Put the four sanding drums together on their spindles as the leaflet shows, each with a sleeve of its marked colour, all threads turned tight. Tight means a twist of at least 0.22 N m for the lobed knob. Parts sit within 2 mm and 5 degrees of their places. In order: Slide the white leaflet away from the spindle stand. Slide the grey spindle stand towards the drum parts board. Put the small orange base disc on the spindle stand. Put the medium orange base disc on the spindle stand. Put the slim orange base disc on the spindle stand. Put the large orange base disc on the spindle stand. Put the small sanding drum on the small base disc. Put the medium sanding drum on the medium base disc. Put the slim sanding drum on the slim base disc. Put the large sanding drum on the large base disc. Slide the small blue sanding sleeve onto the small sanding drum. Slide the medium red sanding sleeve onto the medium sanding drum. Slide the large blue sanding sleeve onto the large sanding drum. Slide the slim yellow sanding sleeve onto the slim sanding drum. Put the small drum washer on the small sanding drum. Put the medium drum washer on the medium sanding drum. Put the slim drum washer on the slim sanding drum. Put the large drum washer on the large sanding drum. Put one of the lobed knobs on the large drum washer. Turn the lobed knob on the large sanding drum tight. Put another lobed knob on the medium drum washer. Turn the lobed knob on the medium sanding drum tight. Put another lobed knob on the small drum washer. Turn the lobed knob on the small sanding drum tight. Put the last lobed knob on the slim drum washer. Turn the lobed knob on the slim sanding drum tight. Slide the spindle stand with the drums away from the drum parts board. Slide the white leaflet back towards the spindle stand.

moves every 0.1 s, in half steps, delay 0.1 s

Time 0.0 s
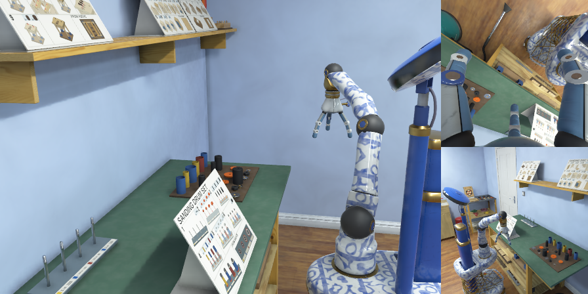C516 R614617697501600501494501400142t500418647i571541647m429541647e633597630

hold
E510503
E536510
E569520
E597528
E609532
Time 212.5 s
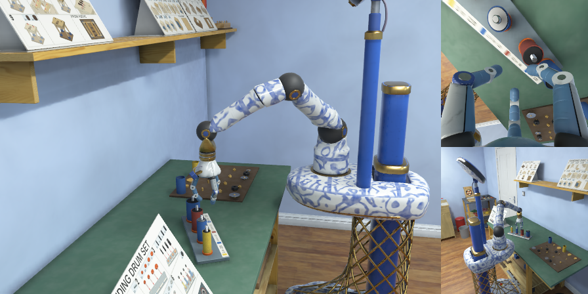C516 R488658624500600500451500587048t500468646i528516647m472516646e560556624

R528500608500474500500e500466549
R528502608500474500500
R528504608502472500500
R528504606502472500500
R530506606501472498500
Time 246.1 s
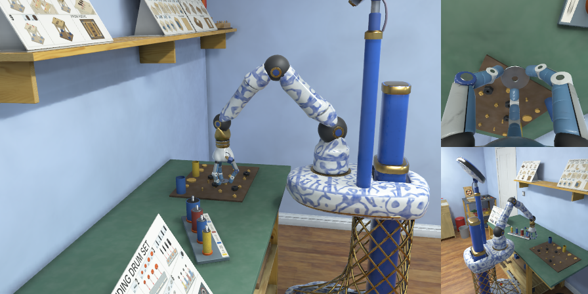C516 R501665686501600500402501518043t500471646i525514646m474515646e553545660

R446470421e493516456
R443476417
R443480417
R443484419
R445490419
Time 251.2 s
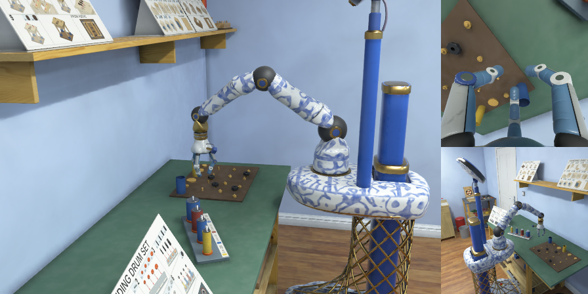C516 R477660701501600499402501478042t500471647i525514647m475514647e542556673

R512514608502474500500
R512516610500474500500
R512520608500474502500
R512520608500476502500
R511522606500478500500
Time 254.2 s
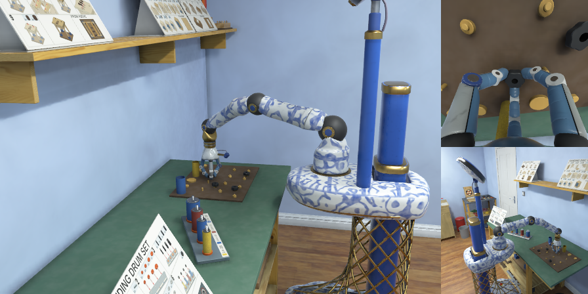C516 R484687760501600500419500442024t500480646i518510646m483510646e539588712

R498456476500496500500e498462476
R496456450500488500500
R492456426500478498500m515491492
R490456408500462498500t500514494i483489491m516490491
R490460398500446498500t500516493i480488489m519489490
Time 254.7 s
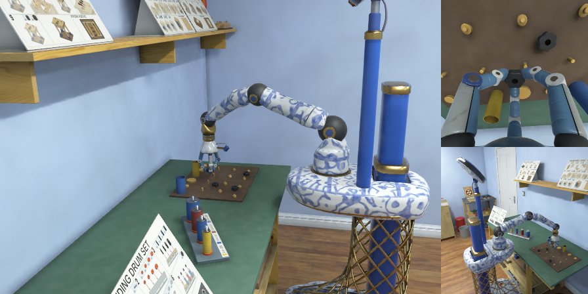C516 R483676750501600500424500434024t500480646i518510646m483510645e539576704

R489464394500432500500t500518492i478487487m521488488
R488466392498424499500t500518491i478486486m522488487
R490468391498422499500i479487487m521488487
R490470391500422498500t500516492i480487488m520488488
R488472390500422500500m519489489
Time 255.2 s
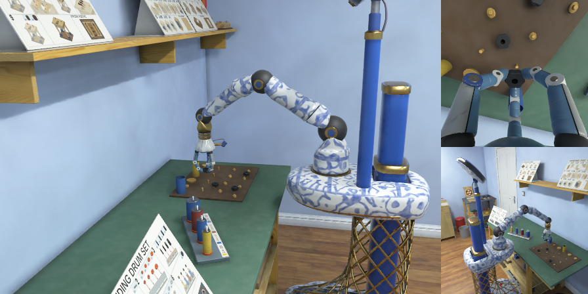C516 R480667725501600500469500405023t500481646i517510646m484510646e542561692

R488474390500422500500e509474459
R490476391500422498500i481488489e507478459
R490476389500422498500t500515493m518489490e506484464
R488478390498422500500e505488468
R488480390498422500500
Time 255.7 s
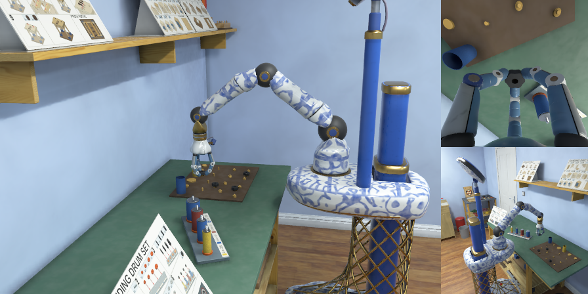C516 R476659693501600500547500412023t500481646i518510646m484510646e545554681

R490482389500422498500
R490484389500424498500
R487488388498432500500
R488490392498444500500
R490496400500460500500
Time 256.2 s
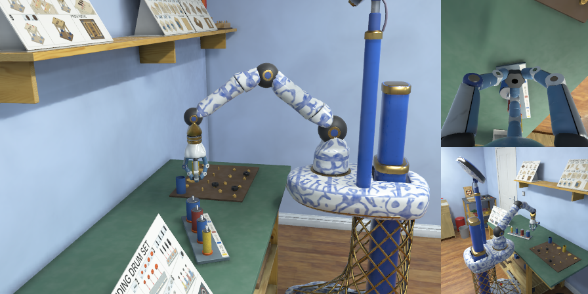C516 R473655663502600500593499463023t500481646i517510646m484510646e544554673

R492504416500476500500
R494512440498488500500t500510495i488492493m511493494
R495516464
R498512484m512493494
Rt500512495i486491493m513493493
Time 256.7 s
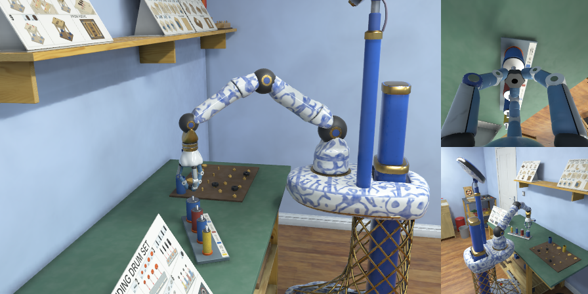C516 R471656644502600500599498484024t500480646i518510646m483510646e541558665

Rt500513494i485490492m515492492
R500498500i484490492m515491492
hold
R500504500
R500508500
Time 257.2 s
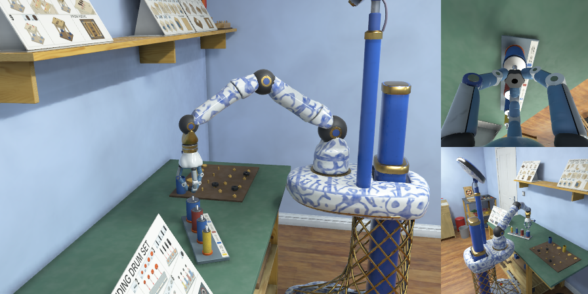C516 R471657643501600500599499484024t500480646i518510646m483510646e540558665

R500512500
R500512500
R502510500
R502510500
R500510500
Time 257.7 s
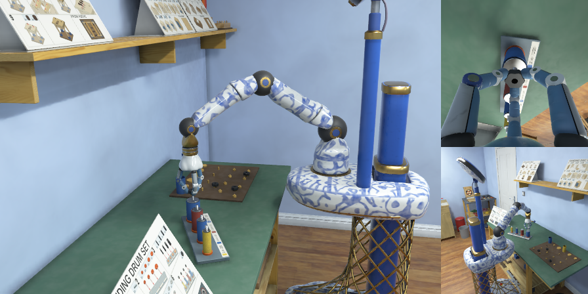C516 R471660643501600500599499484024t500480646i518510646m483510646e540560665

R500512500i485490492m514492493
R500510500
R500510500
R500510500
R500512502
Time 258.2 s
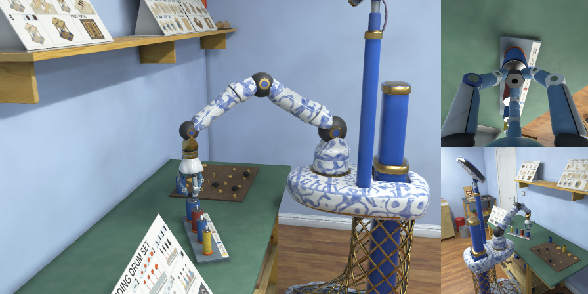C516 R471663643502600500599498484024t500480646i518510646m483510646e539561665

R500510502
R500500500t500514494i483489491m516490492
Rt500516493i481488489m518489490
hold
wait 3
R500500502500522500500t500514493i482489490m516490491
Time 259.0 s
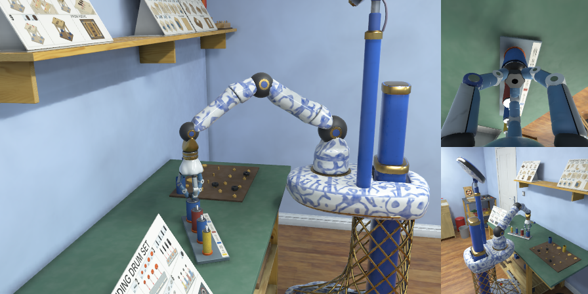C516 R471664643501600500599499484023t500481646i518510646m484510646e538561665

R500500502500550500500t500512494i485491492m513492493
R500500502500580500500t500511495i486491493
R500500502500602500500t500512494i485490492m514491493
R500500502500612500500t500514493i483489490m516490491
R502500501500614500500t500516492i480488489m518488489
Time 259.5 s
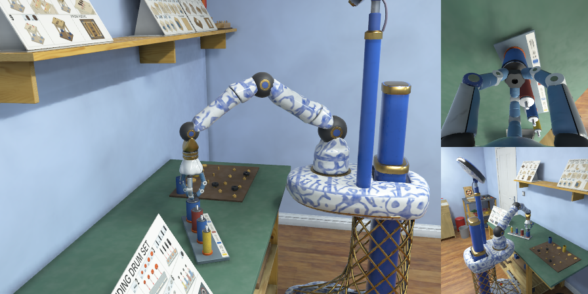C516 R471664643501600500576499435024t500481646i518510646m483510646e539561661

R502500501500614500500t500517491i479487487m520488488
R502500501500614498500e506502464
R502500501500614498500m520488488
R502500500502614500500i479487487
R502500500502614500500t500517491m521487487
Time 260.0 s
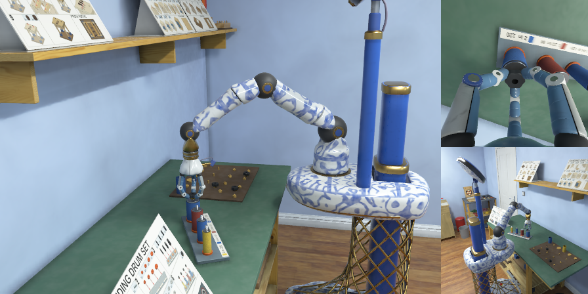C516 R471664643501600500492500400023t500481645i517510646m483510646e541560653

R502500500500614500500i478486487
R502500500500614500500t500518491
R502500500500614500500
R501500498500614500500
R501500498500614500500e506512466
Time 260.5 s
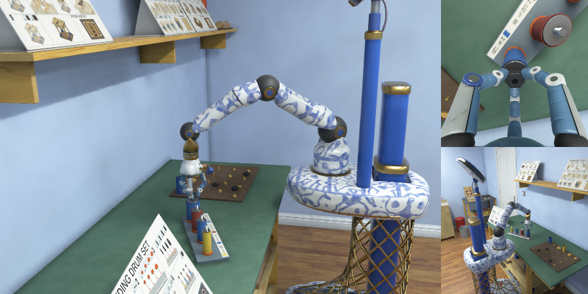C516 R471664643501600501405501468023t500481645i517510646m484510646e542562645

R501500498500614500500
R500500498500614500500
R500500498500614500500
R500500498500616500500
R500500498500616500500
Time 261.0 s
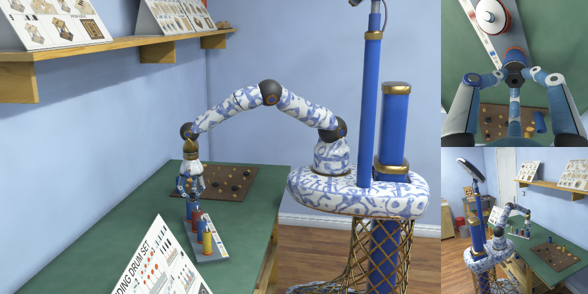C516 R471664643501600501425500567023t500481645i517510646m484510646e543565638

R498500499500614500500e503518470
R498500500500614500500
R498500500500614500500
R498500500500614502500
R498500500500610502500
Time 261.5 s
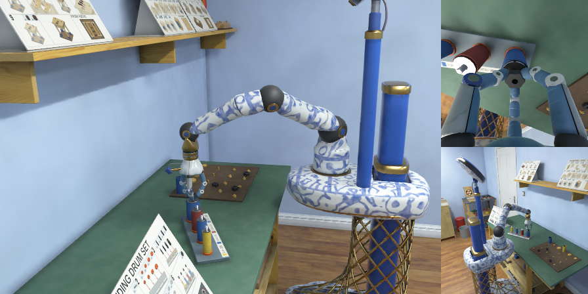C516 R471664643501600500512499599023t500481645i517510646m484510646e544569631

R498500500500592500500e503520479
R498500500500566500500t500517492i478487487m520487488
R498500500500536500500
hold
hold
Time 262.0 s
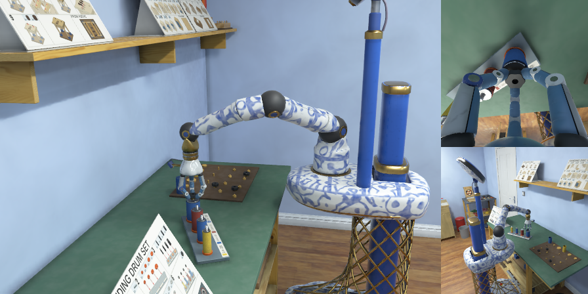C516 R471664643501600500581499559023t500481646i517511646m484510646e545573627

Rt500512494i484490491m515490492
Rt500504499i494496498m505496498
Rt500499500i501500500m499500500
R500500502500496500500t500499500i501500500m499500500
R500502502t500498500i501501500m499501500
R500502502500494500500t500498500i502501500m499501500
R500500500500476500500t500494500i505502500m495503500
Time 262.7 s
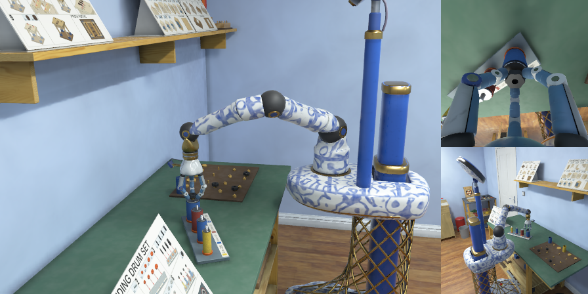C516 R471664643501600500580499560028t500479646i519512646m481512646e545573627

R500500500500452500500t500494500m495503500
R500498502500420500500m496502500
R500498502500396500500t500498500
R500498500500386500500m499500500
R500498500500382500500t500499500i501500500e499484521
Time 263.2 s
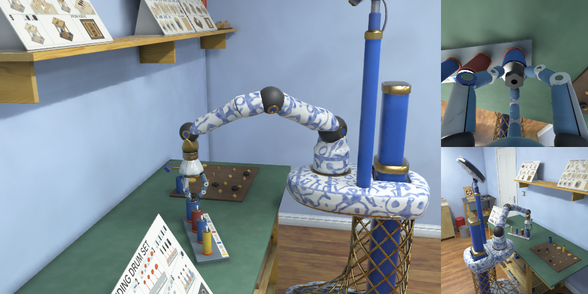C516 R471664643501600500527499596040t500472646i524514646m476514646e544570630

R502498500500382500500
R502498500500382500500
R500498502498382500500
R500498502498382500500
R500500502500382500500e495490524
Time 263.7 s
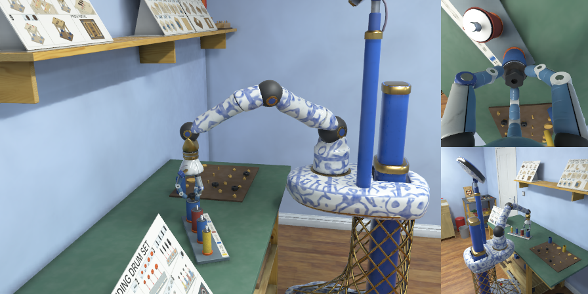C516 R471664643501600500427500568041t500472646i525514646m476514646e544565637

R500498500500382500500
R500500500500382500500
R500500500500382500500
R500498500500384500500
R502498500500384500500
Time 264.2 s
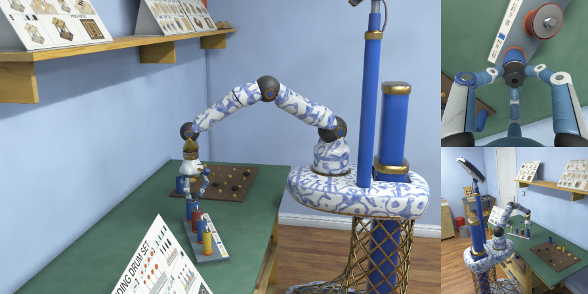C516 R471664643501600500403501477041t500472646i525514646m476514646e542562645

R502500500500382500500
R500500500500382500500e494498524
R498498500502382500500
R500500500502382500500
R500500500500382500500
